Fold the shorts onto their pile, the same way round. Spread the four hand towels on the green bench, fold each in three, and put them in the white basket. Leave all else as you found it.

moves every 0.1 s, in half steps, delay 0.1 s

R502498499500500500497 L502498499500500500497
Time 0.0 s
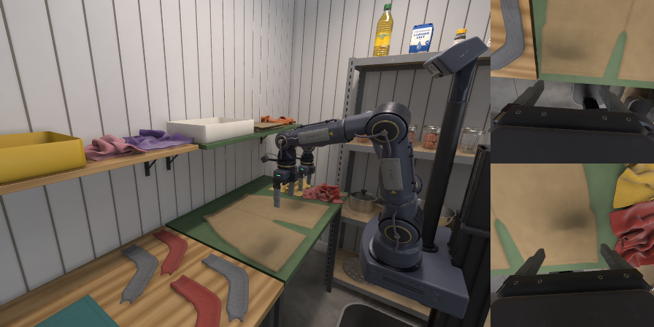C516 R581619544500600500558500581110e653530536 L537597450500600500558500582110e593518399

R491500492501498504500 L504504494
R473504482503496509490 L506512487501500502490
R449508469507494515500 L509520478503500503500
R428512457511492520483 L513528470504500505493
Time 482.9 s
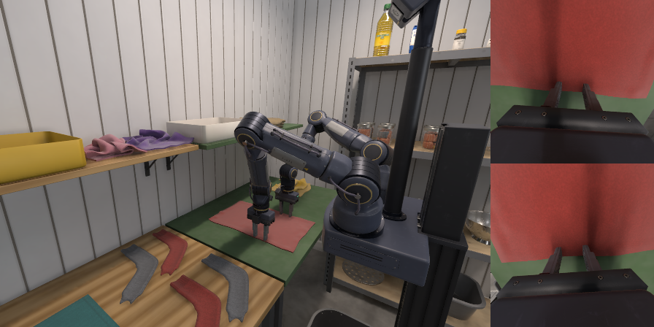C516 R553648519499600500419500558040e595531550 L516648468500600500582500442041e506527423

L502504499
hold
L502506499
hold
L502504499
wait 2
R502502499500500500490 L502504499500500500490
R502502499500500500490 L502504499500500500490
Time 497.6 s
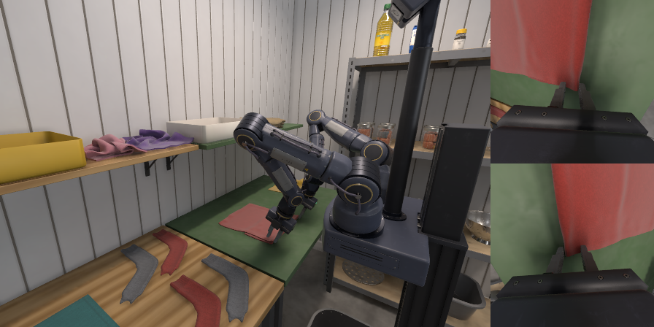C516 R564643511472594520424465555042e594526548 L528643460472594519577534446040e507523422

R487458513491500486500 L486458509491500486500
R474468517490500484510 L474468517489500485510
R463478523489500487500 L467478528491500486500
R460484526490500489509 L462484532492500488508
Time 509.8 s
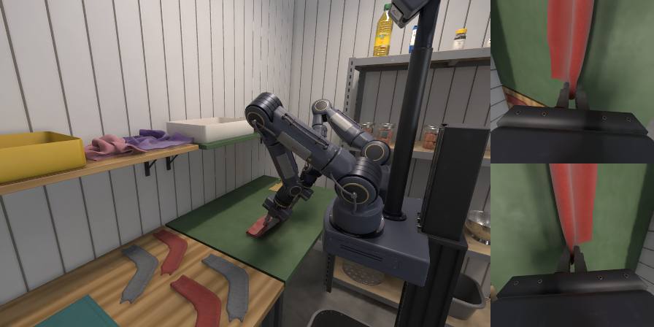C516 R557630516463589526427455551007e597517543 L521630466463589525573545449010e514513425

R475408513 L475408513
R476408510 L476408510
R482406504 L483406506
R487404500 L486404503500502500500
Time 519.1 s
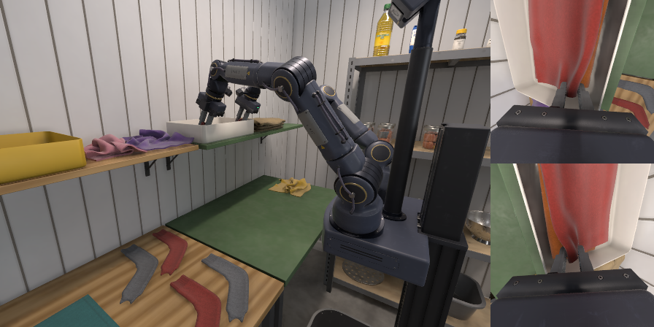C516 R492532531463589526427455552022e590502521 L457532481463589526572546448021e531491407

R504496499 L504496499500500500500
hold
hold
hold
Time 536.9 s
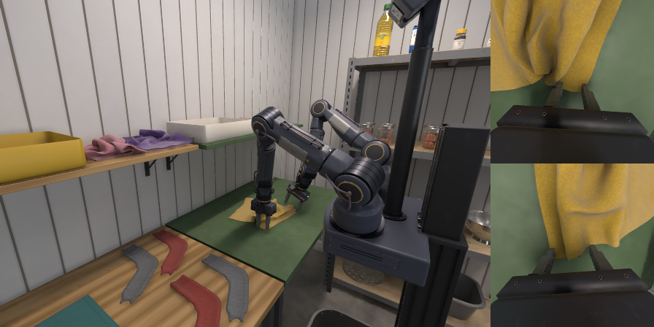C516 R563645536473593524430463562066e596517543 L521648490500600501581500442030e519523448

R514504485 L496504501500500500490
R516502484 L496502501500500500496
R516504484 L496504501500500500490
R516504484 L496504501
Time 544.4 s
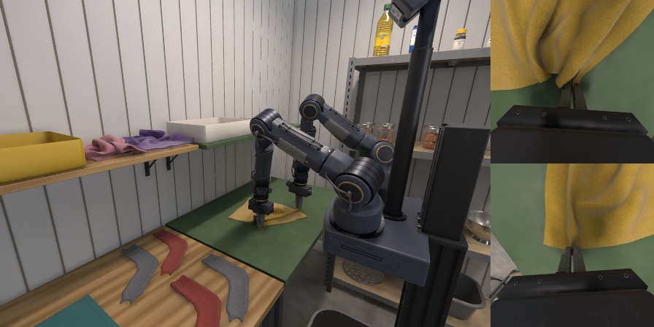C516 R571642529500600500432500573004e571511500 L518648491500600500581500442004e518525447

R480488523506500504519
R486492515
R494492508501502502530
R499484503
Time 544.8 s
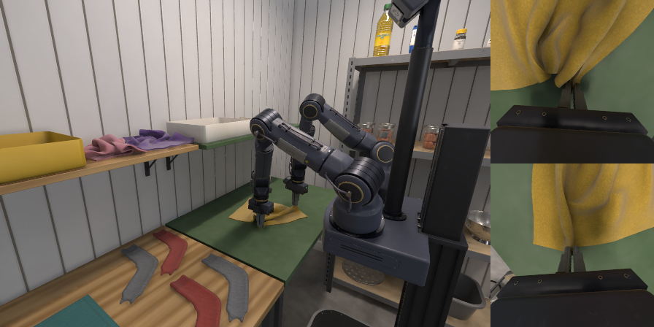C516 R567640534498600503432497574003e571511498 L518648491500600500581500442004e518525447

R500474500501504502536
R503468497503504501500
R503466497503504501509
R503470495
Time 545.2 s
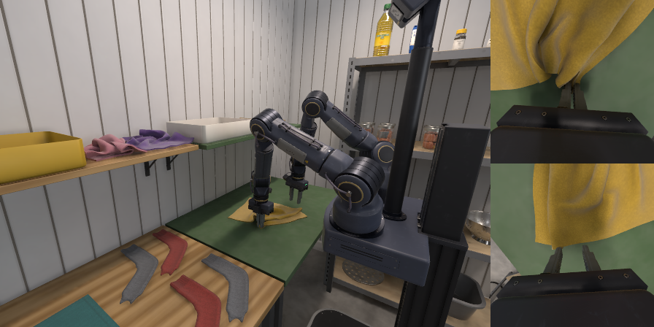C516 R567635534497600504434495575040e573508495 L518648491500600500581500442004e518525447

R503478497500502500500
R504488499
hold
hold
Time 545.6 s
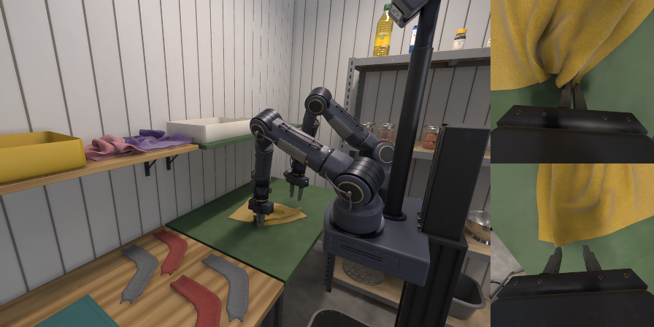C516 R567631533497600504435495576040e575505491 L518648491500600500581500442004e518525447

hold
hold
hold
R502500499
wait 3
R501502497
R499506496499500503500
R496512493499500504500
R490516491499502509500e508498535
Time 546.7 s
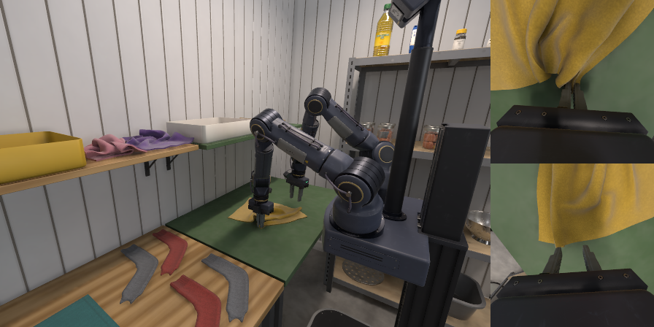C516 R567633533496600503435494576040e575505493 L518648491500600500581500442004e518525447

R489518487497502509500e512496547
R487520486498504511500e517496556
R484520484499506511500e520498559
R483518482500506513500e525498568
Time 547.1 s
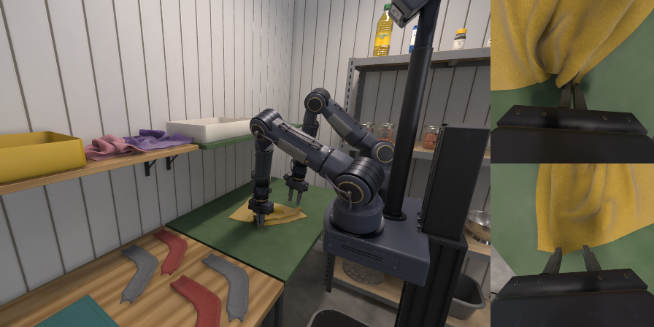C516 R564637530489599502437491577040e577505501 L518649491500600500581500442004e518525447

R486512484500508513500e530498570
R489506485499510511500e538498574
R490500484500512506500e545500576
R494492487501510504500e550500574
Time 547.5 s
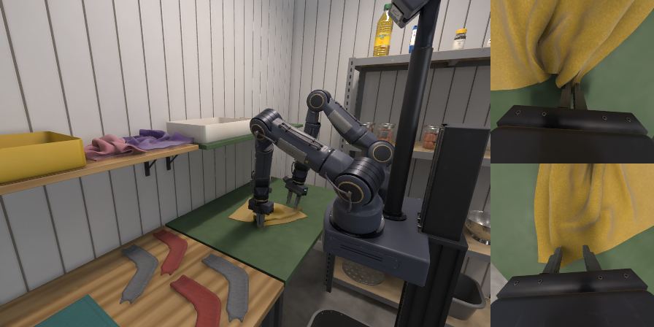C516 R561639527482598503444487582040e585504520 L518648491500600500581500442004e518525447

R497484491503510501500e555500570
R505478490501510497500e560500564
R511470490501510496500e565500560
R518464492498508494500e567500555
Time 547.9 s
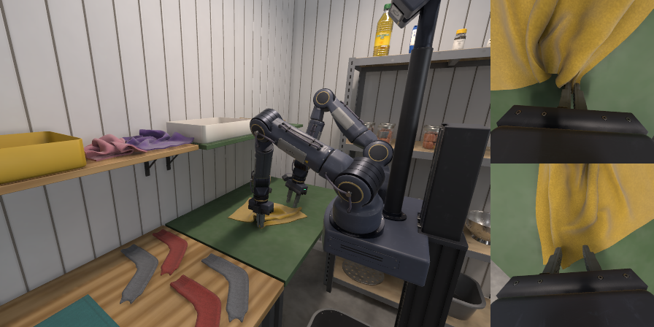C516 R561635525483598506450486586040e598504533 L518648491500600500581500442004e518525447

R521462493497506491500e567500549
R527460491496504489500e565502541
R528458489496502489500e561500532
R528458490496500489500e555500526
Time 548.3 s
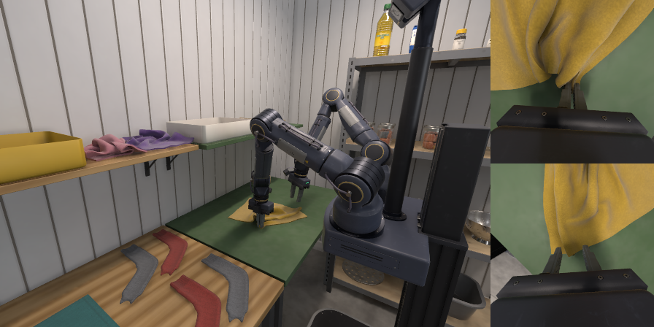C516 R565628524489599505452491587040e608504540 L518648491500600500581500442004e518525447

R528460490496498489500e551500521
R527466491495498491500e541500516
R525470492495496491500e535500511
R519476494497496492500e526500508
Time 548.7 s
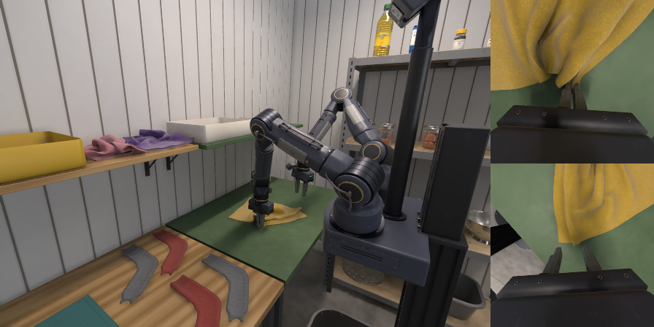C516 R572619522497600501450498587040e621503545 L518648491500600500581500442004e518525447

R513484494498498494500e516502505
R509490495e510502505
Re505502503
R501498497
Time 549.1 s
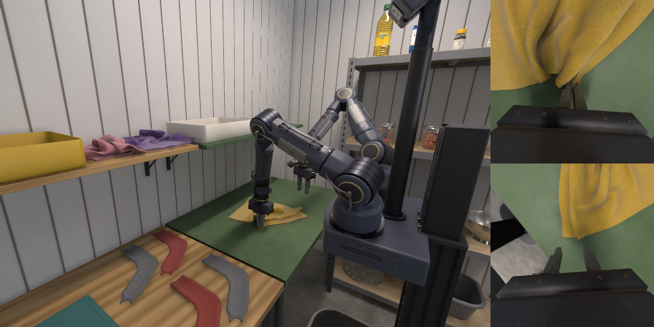C516 R574617521500600500449500586040e624503545 L518649491500600500581500442004e518525447

hold
hold
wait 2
R501510497500500500497
R503524495500502500492
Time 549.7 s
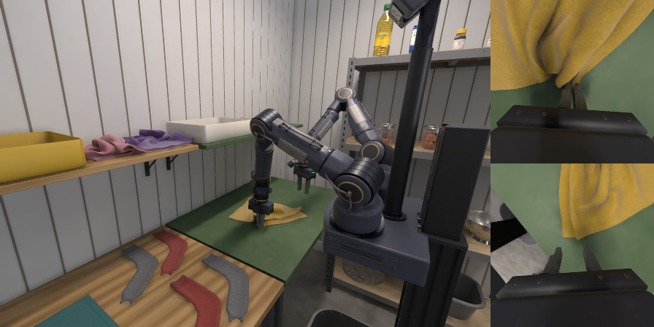C516 R573617521500600500449500586040e624503545 L518648491500600500581500442004e518525447

R504542492500504500500
R506552492500506500485
R506556492500506500500
R504556492500506500494
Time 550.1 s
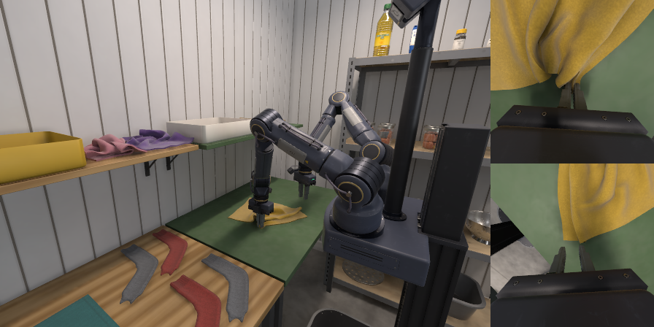C516 R574628520500600500452500588025e616509548 L518648491500600500581500442004e518525447

R504558492500508500500
R502558493500508500500
R503558495e466548518
R503558497
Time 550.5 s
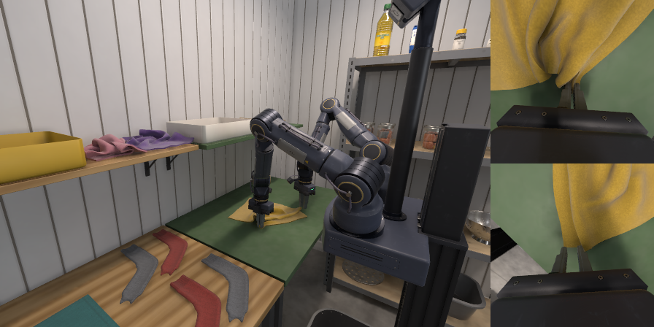C516 R574638519500600500456501590019e610515550 L518648491500600500581500442004e518525447

R501546497
R501532497
R501516497
hold
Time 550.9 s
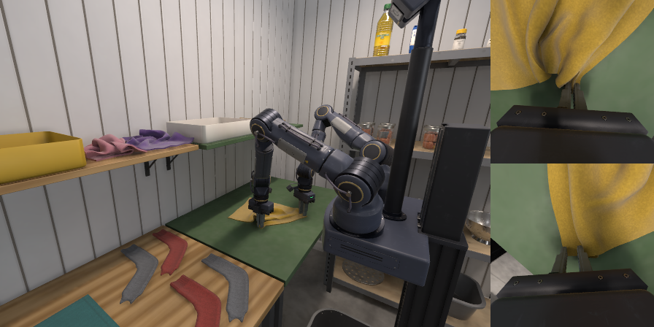C516 R575648519501600500457501590019e604524552 L518648491500600500581500442004e518525447

hold
R500500500
R499500503500500500506
R499500503
R499500503501500502511
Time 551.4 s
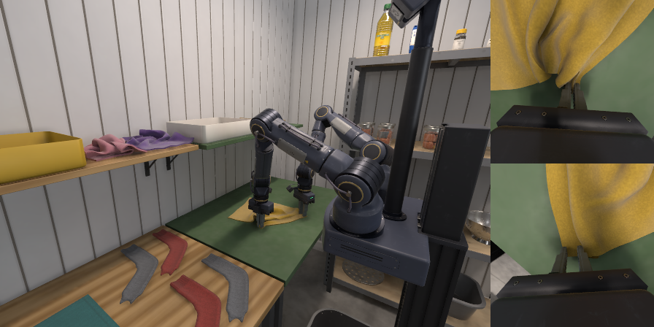C516 R575648519500600500457501590019e604525552 L518648491500600500581500442004e518525447

R499500504
R499500504500500500504
R497500505
R497500505502500499503
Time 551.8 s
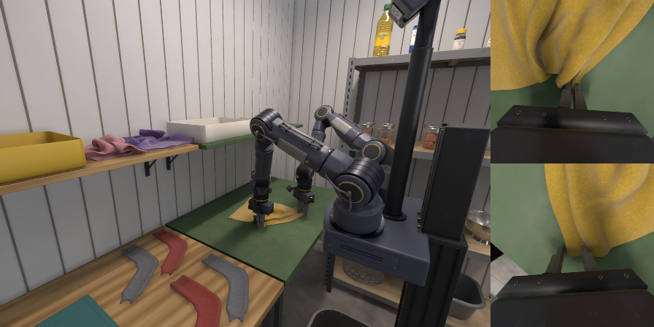C516 R574648521500600500456500590034e604524553 L518648491500600500581500442004e518525447

hold
hold
R500500500
hold
hold
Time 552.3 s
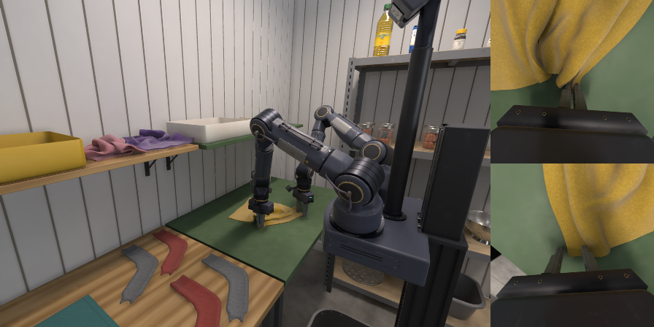C516 R574648521500600500456500590037e604524553 L518648491500600500581500442004e518525447

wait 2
R501502497
R501504497
hold
R502504499
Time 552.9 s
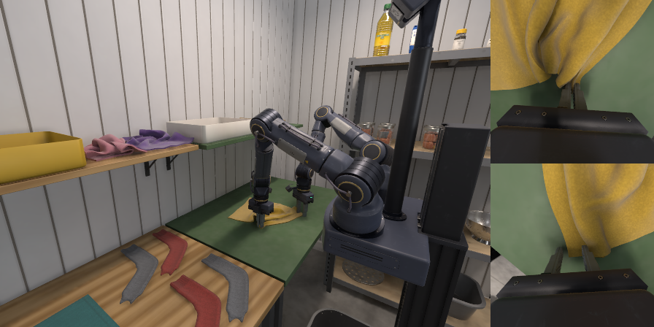C516 R574648521500600501457499590037e604525553 L518648491500600500581500442004e518525447

hold
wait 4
R502504499498500501495
R500504500
R499504503500500500489
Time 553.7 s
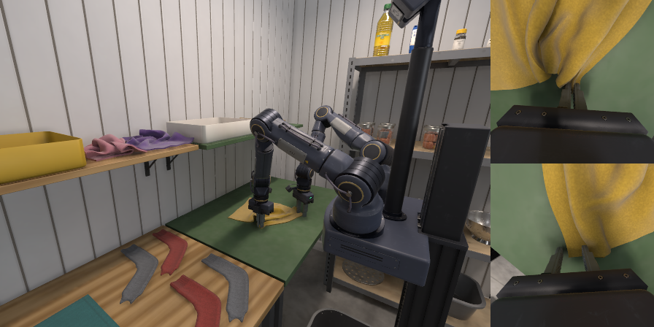C516 R574648521499600500457499590037e604525553 L518648491500600500581500442004e518525447

R499504504
R499504504499500498484
R499504504
R499504504500500500479
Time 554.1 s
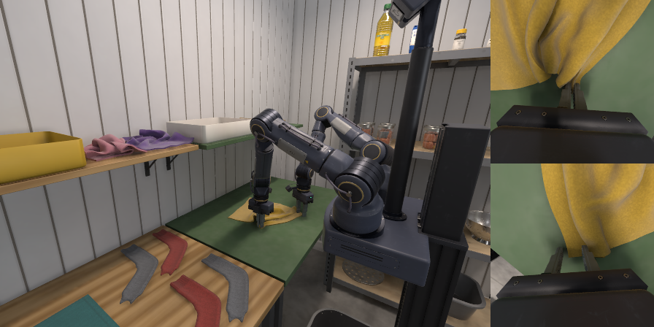C516 R573648522499600500456499590036e604525553 L518648491500600500581500442004e518525447

R499504504
R499504504500500500478
hold
R500504500499500498495
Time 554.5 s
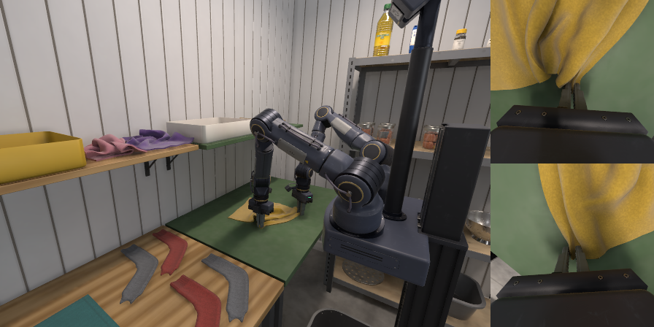C516 R573649523499600501456499590011e605525553 L518648491500600500581500442004e518525447

R501504502
R499504503
R499504504
hold
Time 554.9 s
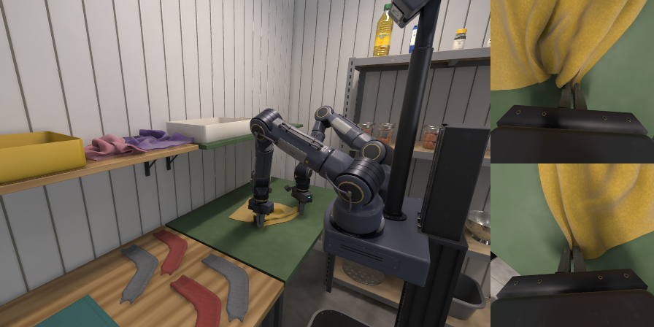C516 R572649523500600500457500590005e605525553 L518648491500600500581500442004e518525447

hold
hold
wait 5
R501498502503498501500 L503496497501506504500
R502488499505494503500 L504488494504514505500
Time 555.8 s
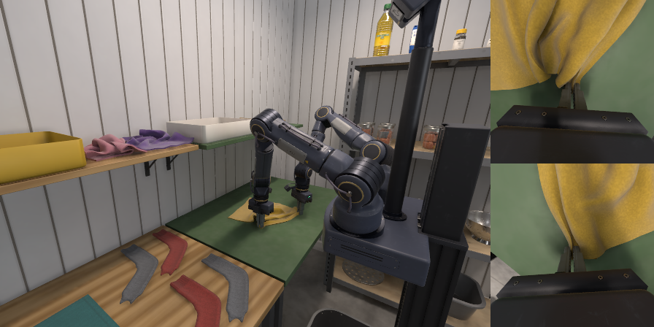C516 R572649524500600500456500590005e605525553 L518648491500600501581500442004e518525447

R504472499508490506500 L508472491506524506500
R505454496513486506500 L509454489510530509500
R503442495513486506500 L510442486510534511500
R501432496513486506500 L511432484510534509500
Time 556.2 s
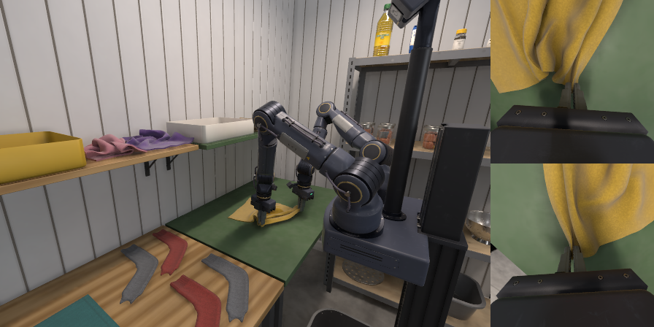C516 R573640524495600508449491585005e607517549 L520640490494600507567509426004e522515444

R499422496508484506500 L509424478507520508500
R496416495506484504500 L511416475504506505500
R491410492505484503500 L509410472503496503500
R488410489503486501500 L507408466503490501500
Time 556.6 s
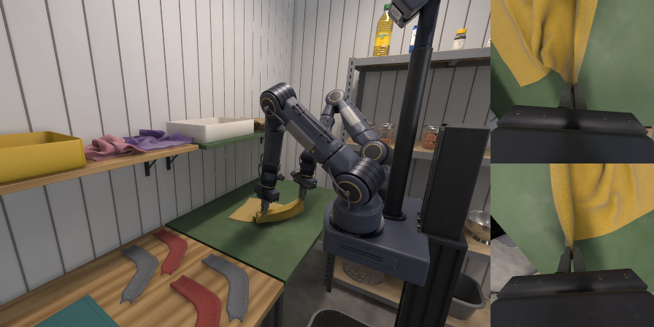C516 R572625523491599512441485579005e613506544 L521625486491599512560515421004e526505436

R487408486503486501500e559452469 L506408462503486501500
R487406487503486501500 L506406462501486502500
R489410487503486501500 L509410463501488502500
R489412485501488502500 L512412460500488500500
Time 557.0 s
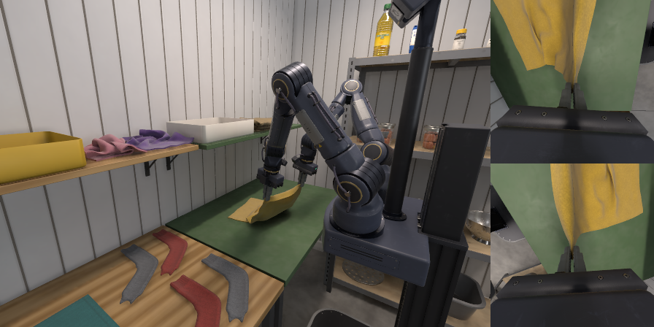C516 R569604520488599513433483572005e629492534 L523604477488599512567517428004e534490416

R491412480500488500500 L517412456499488498500
R500416475497490497500 L524416452499488498500
R508418468497490497500 L530418450497488497500
R515422463497490497500 L535422448497490497500
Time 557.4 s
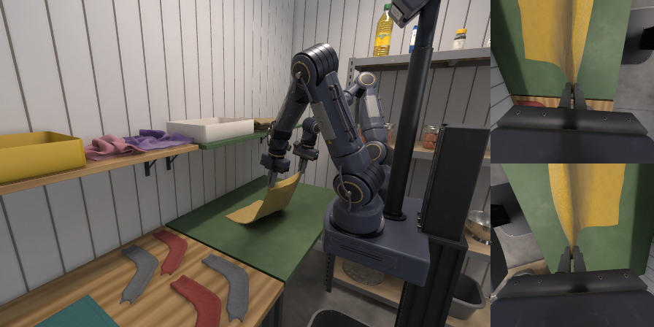C516 R568588516488599511428484567005e637487528 L526588469488599511573517433004e543484403

R519424462497490497500 L536422445497490497500
R522426459497490497500 L538426445497490497500
R526428458497490497500 L541428446496490495500
R532426458496490495500 L545426447496490495500
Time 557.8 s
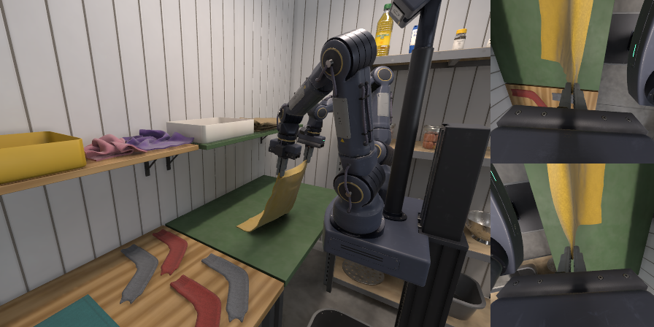C516 R573570507490599508422487561005e650481515 L535570456490599508578513439004e559480383

R538428457496492495500 L550426449496492495500
R543430458496494495500 L552428453496494495500
R549428458496496495500 L554428454496496495500
R555430456496500495500 L556430454494498494500
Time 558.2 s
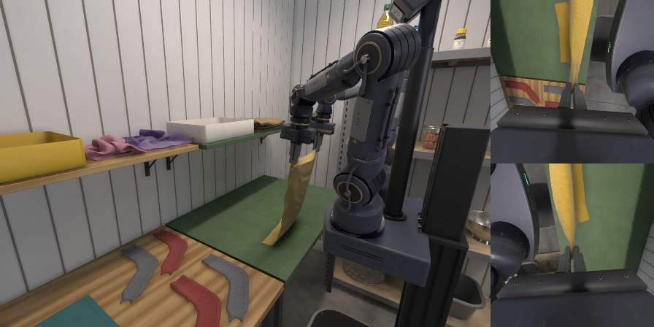C516 R581555498493600505419491558005e662479500 L546555446492600506581510442004e572482370

R564438451496500493500e559508423 L560438452493500492500
R566454450495500491500e555514433 L562454454493500492500
R561494456495500491500 L559492457495500491500
R552534466495502491500 L549532464495500491500
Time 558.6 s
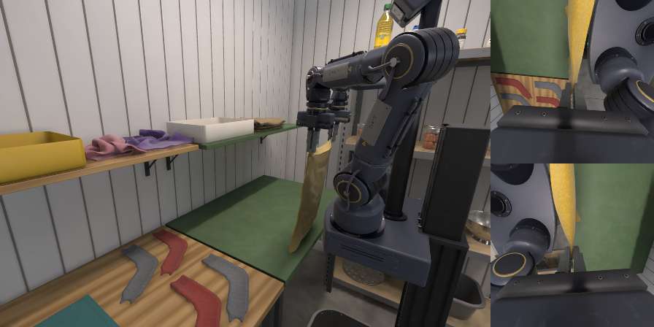C516 R593546489496600502418496558005e671481488 L557546438496600502581504442004e579485362

R532552481 L530550482
R511548494 L509546495
R501530502 L500530500
hold
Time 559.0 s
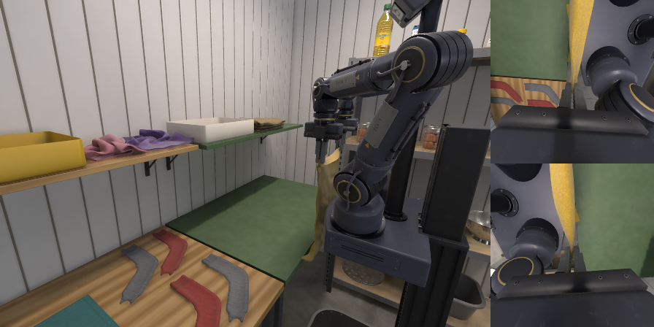C516 R598556486500600500419500558005e676483485 L562555434500600500581501442004e581487359

R500500500
hold
hold
hold
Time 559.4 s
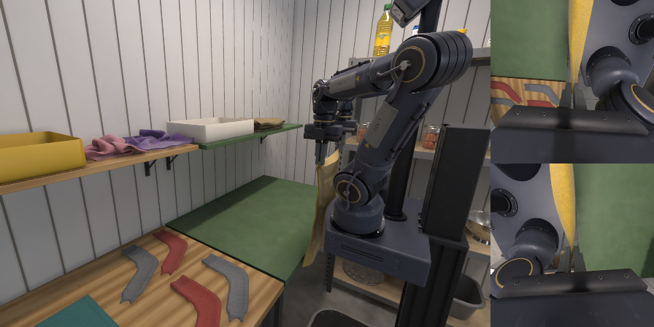C516 R598556486500600500419500558005e675483485 L562556434500600500581501442004e581487359

L499500503
R499500503 L499500504
hold
hold
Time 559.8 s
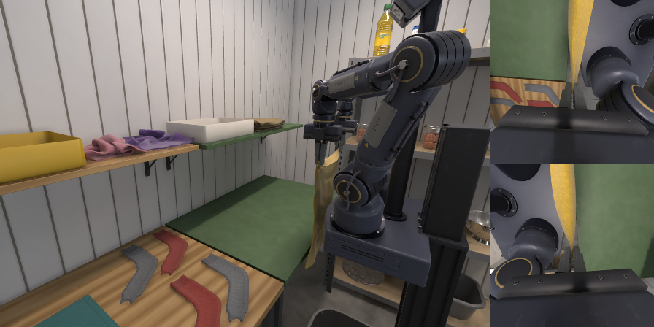C516 R598556486500600500419500558005e675483485 L562556434500600500581501442004e581486359

R500498500
hold
hold
hold
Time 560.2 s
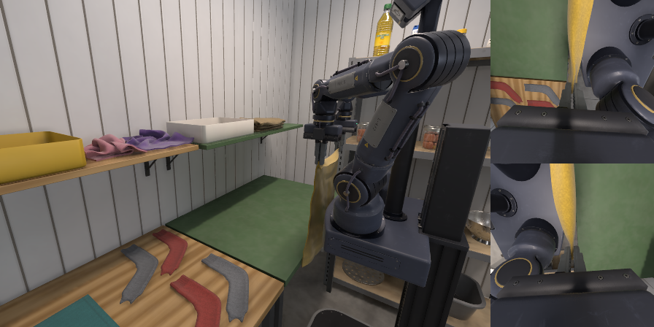C516 R598556486500600500419499558005e675483486 L562556434500600500581501442004e581486359

hold
hold
hold
hold
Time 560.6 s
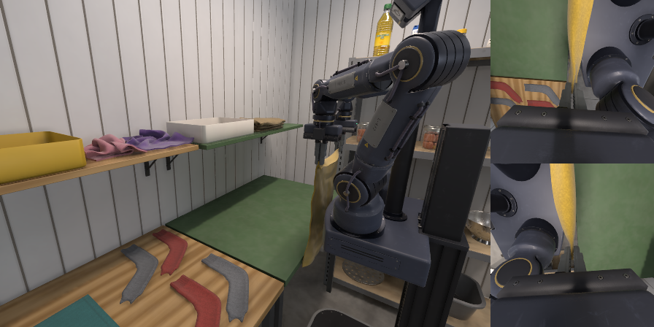C516 R598556486500600500419500558005e675483486 L562556434500600500581501442004e581486359

hold
hold
hold
hold
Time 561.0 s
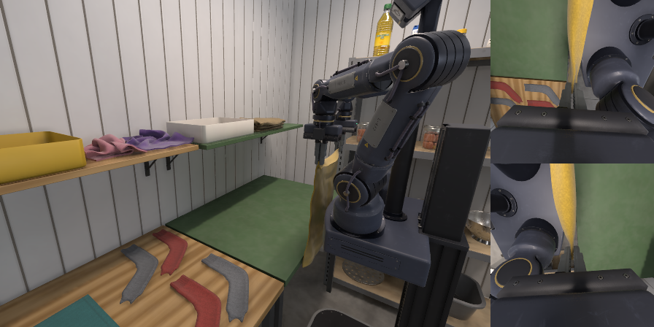C516 R598556486500600500419499558005e675483486 L562556434500600500581501442004e581486359

hold
hold
hold
hold
